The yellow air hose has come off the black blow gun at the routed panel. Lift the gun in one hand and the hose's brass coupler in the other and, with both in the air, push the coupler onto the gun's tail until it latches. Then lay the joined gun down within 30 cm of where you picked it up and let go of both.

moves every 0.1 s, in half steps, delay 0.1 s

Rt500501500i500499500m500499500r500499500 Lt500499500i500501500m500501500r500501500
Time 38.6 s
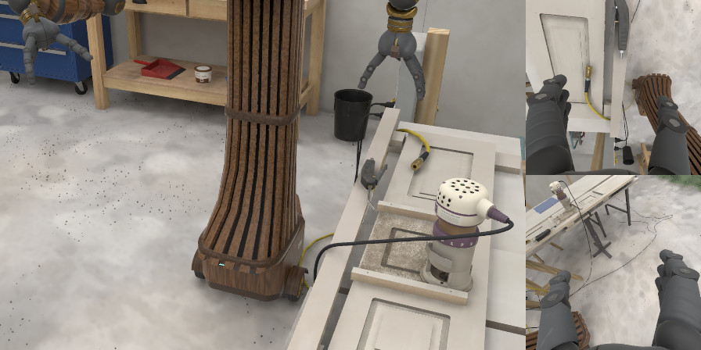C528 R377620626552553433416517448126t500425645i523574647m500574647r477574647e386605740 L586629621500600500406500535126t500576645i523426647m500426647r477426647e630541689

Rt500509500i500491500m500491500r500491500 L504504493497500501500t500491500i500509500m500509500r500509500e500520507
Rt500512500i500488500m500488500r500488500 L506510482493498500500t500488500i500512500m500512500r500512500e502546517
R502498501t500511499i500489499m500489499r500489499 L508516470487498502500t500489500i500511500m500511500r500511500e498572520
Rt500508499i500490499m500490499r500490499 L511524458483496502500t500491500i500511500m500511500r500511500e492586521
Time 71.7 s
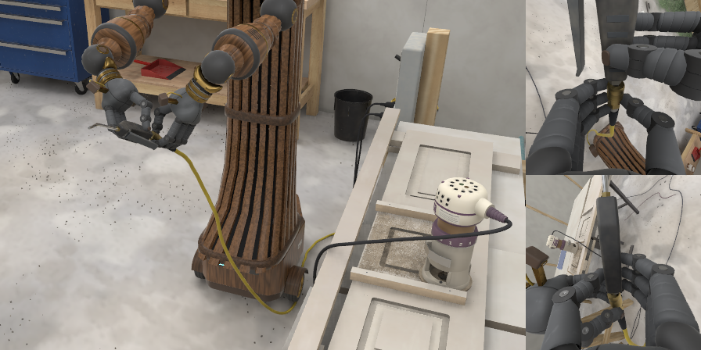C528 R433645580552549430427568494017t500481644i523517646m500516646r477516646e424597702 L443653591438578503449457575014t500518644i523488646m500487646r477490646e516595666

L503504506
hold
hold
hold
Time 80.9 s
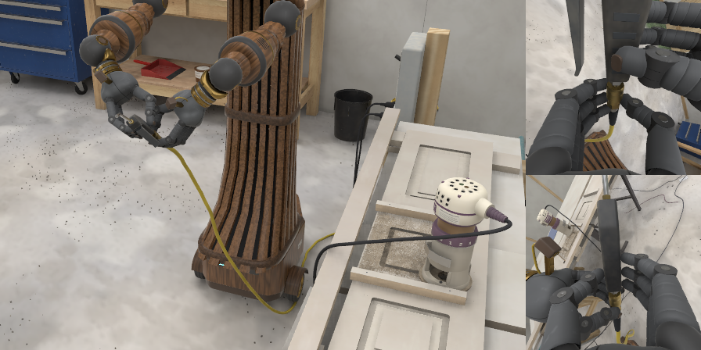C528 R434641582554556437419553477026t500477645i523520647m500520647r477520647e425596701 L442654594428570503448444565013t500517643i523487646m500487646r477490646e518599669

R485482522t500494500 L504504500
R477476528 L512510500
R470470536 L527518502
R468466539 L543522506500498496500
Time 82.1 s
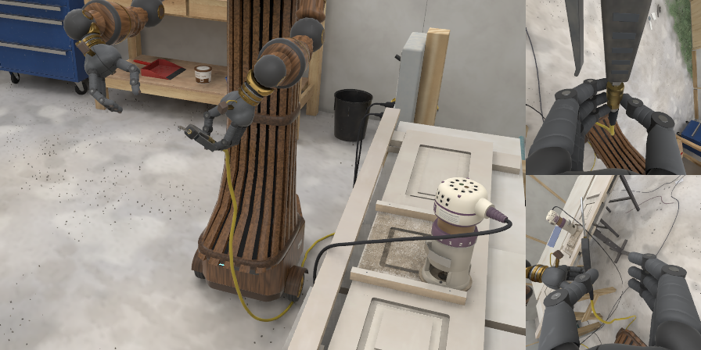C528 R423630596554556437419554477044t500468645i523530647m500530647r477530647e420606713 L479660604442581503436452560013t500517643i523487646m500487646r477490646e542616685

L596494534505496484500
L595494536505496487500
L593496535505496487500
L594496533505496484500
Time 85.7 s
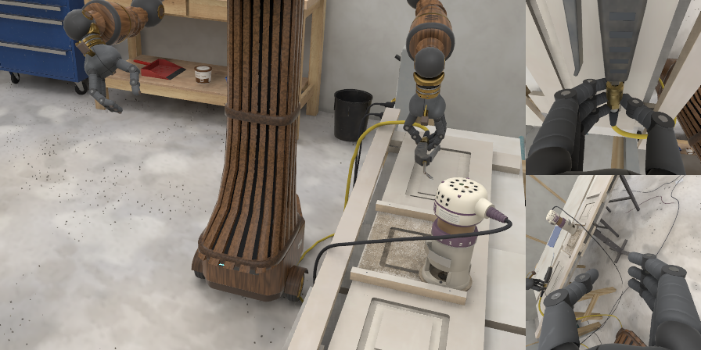C528 R423630596554556437419553477044t500468645i523530647m500530647r477530647e420606713 L616669630514598517408507537013t500517643i523486646m500486646r477490646e619585701

L503502499501502503500
L504510498504502505500
L506518497510502506500
L507524495514502508500
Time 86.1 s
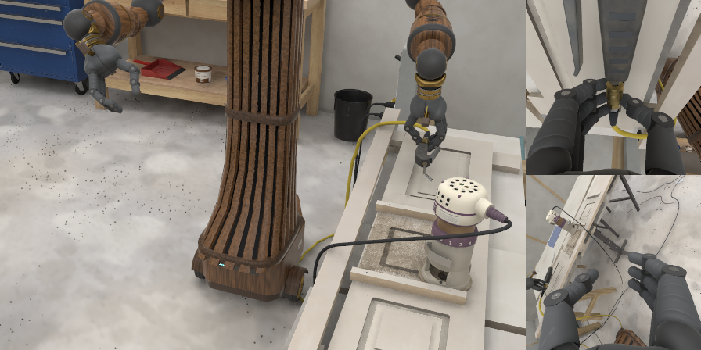C528 R423629596554556437419553477044t500468645i523530647m500530647r477530647e420606713 L616671630512597520408504538013t500517643i523486646m500486646r477490646e616589699

L508528493514502508500
L508528493513504505500
L505522496510504503500
L504516498507502504500
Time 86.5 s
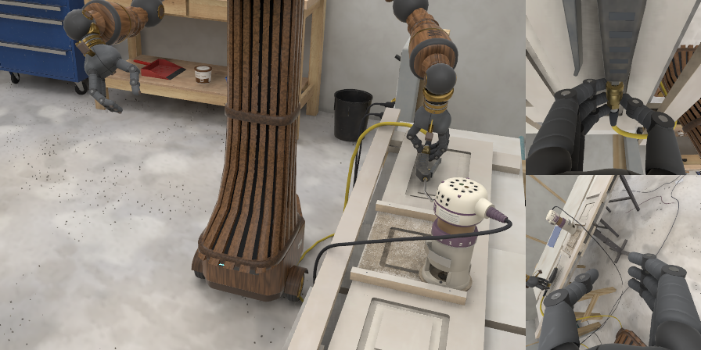C528 R423630596554556437419553477044t500468645i523530647m500530647r477530647e420606713 L618677628507595530408494539013t500517643i523486646m500486646r477490646e606595692

L503510499
L500506500
L500504500500502500500
L500504500
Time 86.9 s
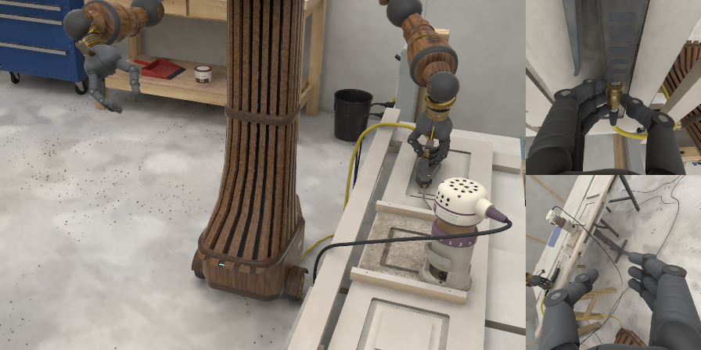C528 R423629596554556437419553477044t500468645i523530647m500530647r477530647e420606713 L618679628506594533408492539013t500517643i523487645m500486646r477490646e604596690

hold
hold
L501506503501500503500t500476489i500513495m500514494r500514494
L501504503t500491497i500505498m500505498r500505498
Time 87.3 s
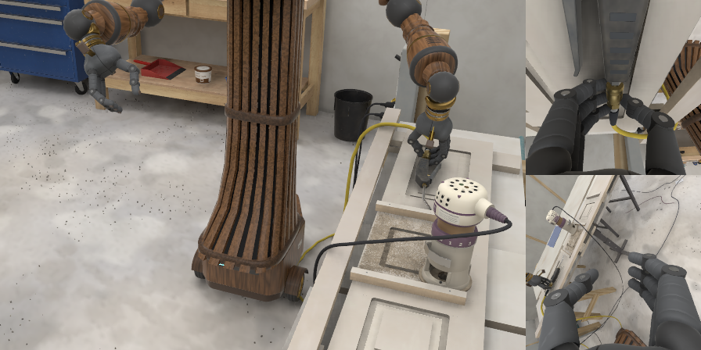C528 R423629596554556437419553477044t500468645i523530647m500530647r477530647e420606713 L618679628506594533408492539013t500517643i523487645m500486646r477490646e604596689

Lt500501500i500499500m500499500r500499500
Lt500502500i500498500m500498500r500498500
Lt500502499i500496500m500497500r500496500
Lt500502499i500495500m500496500r500495500
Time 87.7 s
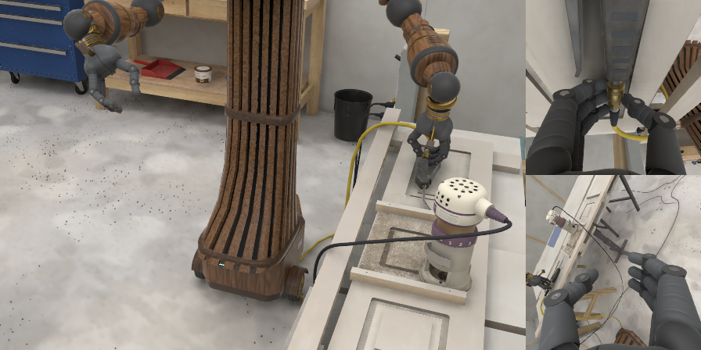C528 R423630596554556437419553477044t500468645i523530647m500530647r477530647e420606713 L618679628505594533408491539019t500521644i523486645m500485646r477489646e604596689

Lt500510500i500486501m500488500r500484500
Lt500512501i500483503
Lt500513501i500482503
Lt500504501i500483504m500496501
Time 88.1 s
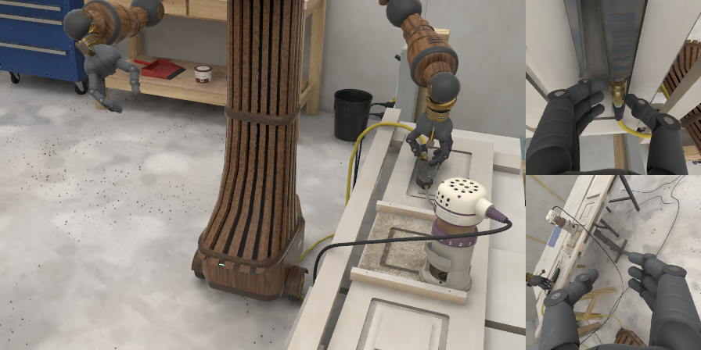C528 R423629596554556437419553477044t500468645i523530647m500530647r477530647e420606713 L618679628505594533408491539038t500530644i523479644m500475646r477475646e604596689

Lt500498500i500484503
L502504501t500496500i500485503
L502504501i500485503
Li500486503
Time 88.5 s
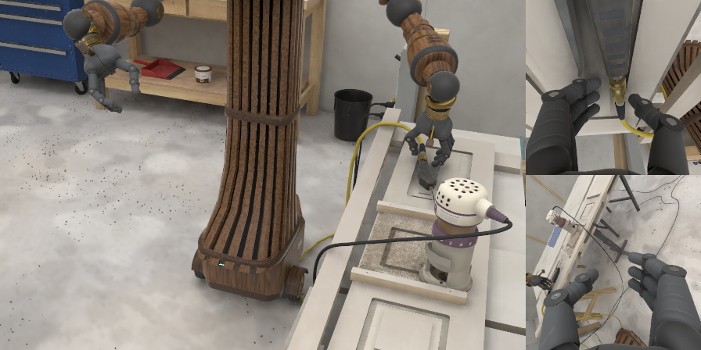C528 R423629596554556437419554477044t500468645i523530647m500530647r477530647e420606713 L618678628505594533408491539042t500531645i523473645m500472647r477472646e604596689

L502504501
Li500488503
L502504501t500502500i500486502m500497499r500497500
L501498503m500497500
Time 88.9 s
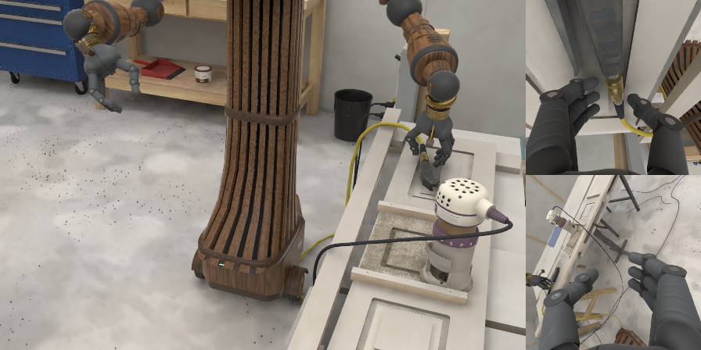C528 R423629596554556437419554477044t500468645i523530647m500530647r477530647e420606713 L618678628505594533408492539041t500530645i523469647m500472647r477472646e605596689

L502492504
L502484504498500499500
L501474503493500496500t500503500i500503499m500497500r500497500
L498468503486502492500i500508499
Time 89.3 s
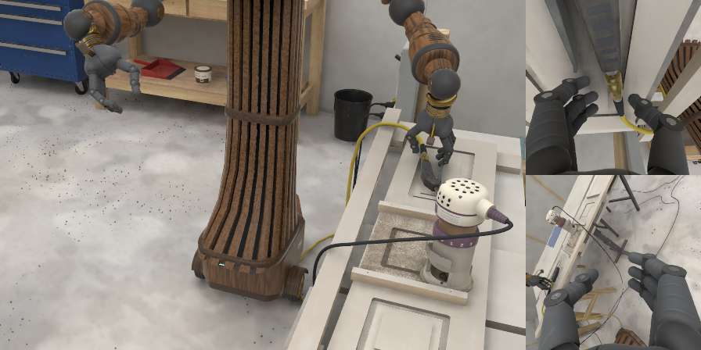C528 R423630596554556437419553477044t500468645i523530647m500530647r477530647e420606713 L619675628506595531408493539045t500532645i523457648m500469647r477469646e609593693

L497470505479504488500i500509499m500498500
L497476505474504485500
L497480505472504484500
L497482505471506483500
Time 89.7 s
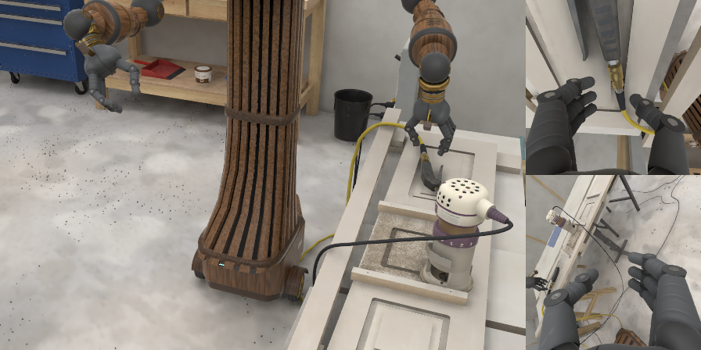C528 R423629596554556437419553477044t500468645i523530647m500530647r477530647e420606713 L618669629517597515410510542049t500534645i523466647m500467647r477467646e620584702

L496484507471506483500
L496482507471506483500
L494482506471506483500
L486478501473506487500
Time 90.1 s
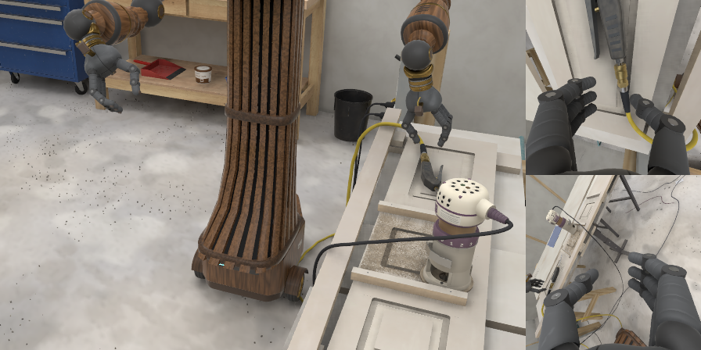C528 R423629596554556437419553477044t500468645i523530647m500530647r477530647e420606713 L618666630531595491415531541049t500534645i523466647m500467647r477467646e629571707

L473474494476506493500
L457468487479506500500
L444462481484504504500
L440462477489504507500
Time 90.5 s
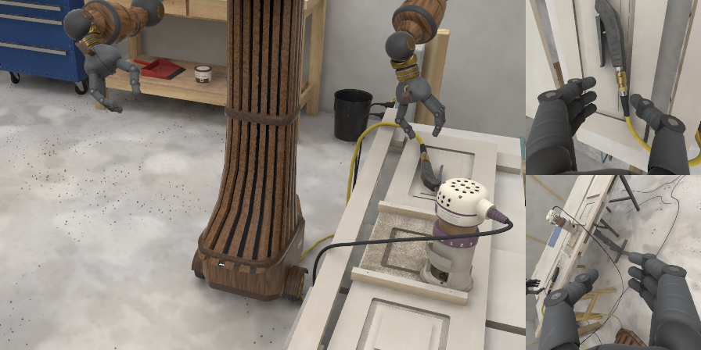C528 R423629596554556437419553477044t500468645i523530647m500530647r477530647e420606713 L610659627533590473418542539049t500534645i523466647m500467647r477467646e631563705

L442464476491504508500
L456474484493502508500
L471484490
L487492495499502502500
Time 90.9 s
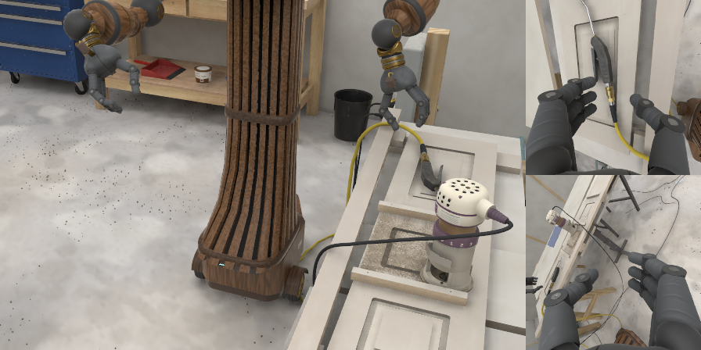C528 R423629596554556437419553477044t500468645i523530647m500530647r477530647e420606713 L599652623528590467416540538049t500534645i523466647m500467647r477467646e630566704

hold
hold
hold
hold
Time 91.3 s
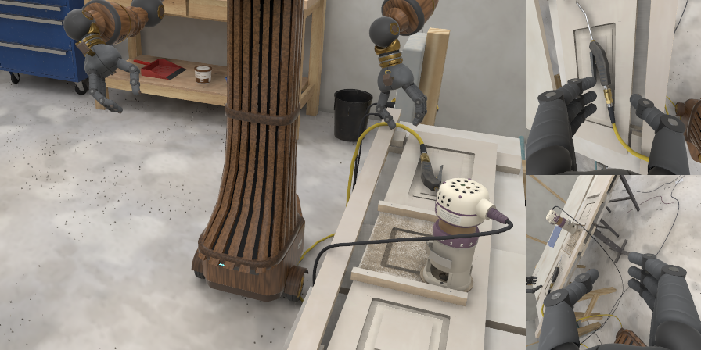C528 R423629596554556437419553477044t500468645i523530647m500530647r477530647e420606713 L598652622527590467416539538049t500534645i523466647m500467647r477467646e630565704

hold
hold
hold
hold
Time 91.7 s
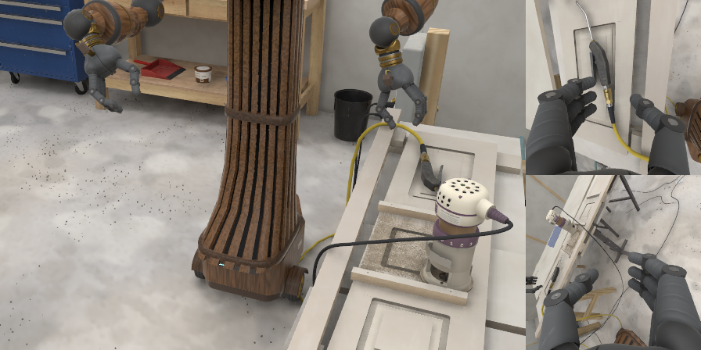C528 R423629596554556437419553477044t500468645i523530647m500530647r477530647e420606713 L598652622527590467416539538049t500534645i523466647m500467647r477467646e630565704

hold
hold
hold
hold
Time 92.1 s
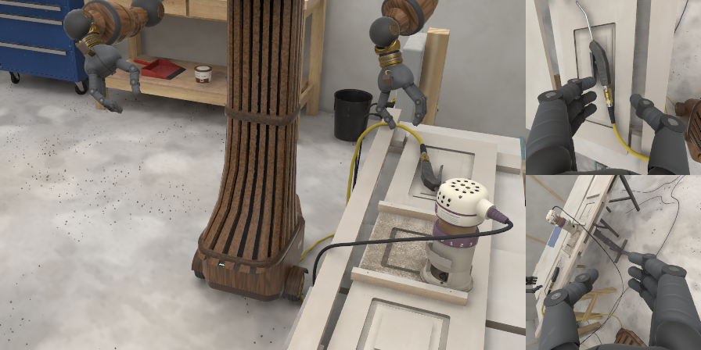C528 R423629596554556437419553477044t500468645i523530647m500530647r477530647e420606713 L598652622527590467416539538049t500534645i523466647m500467647r477467646e630565704

done
